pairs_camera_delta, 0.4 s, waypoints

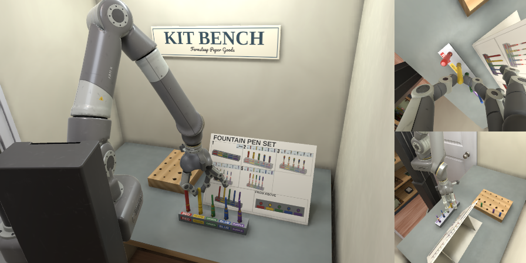R 6 215 1167, 10 88 47, 87 -31 38, 9, tips 0 -18 176, 30 96 176, 0 15 178, -30 98 175. Base. Camera 875, -6 -89 -45

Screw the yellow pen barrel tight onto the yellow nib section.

position x=+0 y=+1 z=+0 rotation rx=+3.0 ry=+44.7 rz=+22.5 grip=-9 thumb thumb_x=+0 thumb_y=+9 thumb_z=-3 index index_x=+0 index_y=-2 index_z=+0 middle middle_x=+0 middle_y=-14 middle_z=-6 ring ring_x=+0 ring_y=-3 ring_z=+1 | base forward=+0 left=+0 turn_left=+0.0
